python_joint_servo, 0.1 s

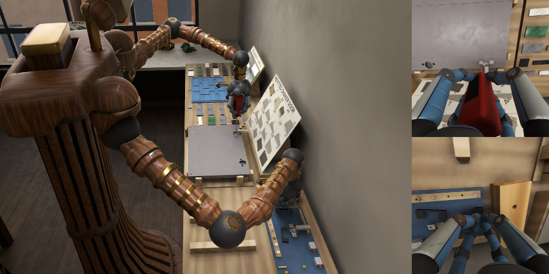R joints 53 65 -90 97 71 -85 10, 695 -231 71, 3 17 -99, 83 55 12, 3, tips 0 -10 180, 11 1 180, 0 12 180, -11 1 181. L joints 57 100 -101 107 97 -77 -8, 658 313 235, -1 -1 -100, -55 83 0, 35, tips 0 29 177, 30 -3 177, 2 -26 177, -25 -2 176. Torso joints 401. Base. Camera 181 -1121 1097, 17 80 -57, 98 -21 -1
right.servo_j([0.919, 1.134, -1.576, 1.697, 1.234, -1.480, 0.174])
right.gripper.move(0.003)
right.move_thumb(0.000, -0.010, 0.180)
right.move_index(0.011, 0.001, 0.180)
right.move_middle(0.000, 0.012, 0.180)
right.move_ring(-0.011, 0.001, 0.181)
left.servo_j([0.994, 1.747, -1.757, 1.869, 1.694, -1.338, -0.144])
left.gripper.move(0.035)
left.move_thumb(0.000, 0.029, 0.177)
left.move_index(0.030, -0.003, 0.177)
left.move_middle(0.002, -0.026, 0.177)
left.move_ring(-0.025, -0.002, 0.176)
torso.move(0.401)
base.move(0.000, 0.000, 0.000)

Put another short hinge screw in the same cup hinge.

right.gripper.move(0.000)
right.move_thumb(0.000, -0.005, 0.177)
right.move_index(0.003, 0.002, 0.176)
right.move_middle(0.000, 0.003, 0.176)
right.move_ring(-0.003, 0.001, 0.176)
left.servo_j([0.994, 1.744, -1.759, 1.870, 1.691, -1.338, -0.143])
left.gripper.move(0.021)
left.move_thumb(-0.001, 0.005, 0.163)
left.move_index(-0.004, -0.005, 0.156)
left.move_middle(0.003, 0.009, 0.154)
left.move_ring(0.010, -0.003, 0.153)
